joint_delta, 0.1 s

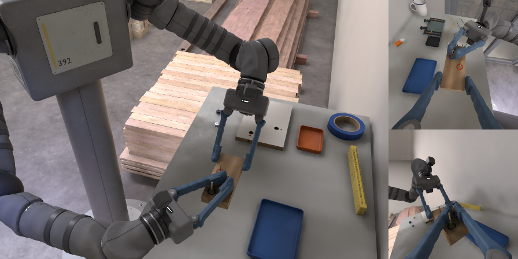R joints 45 16 -40 69 -70 69 -102, 621 71 175, 4 100 8, 100 -4 0, 6. L joints 46 42 -33 111 -134 94 -41, 572 137 159, 34 -59 -74, -86 -50 0, 59. Camera 960 -283 739, -59 47 -65, 62 79 0

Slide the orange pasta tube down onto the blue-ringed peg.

R500500500500500500500515 L499500501501501499500490
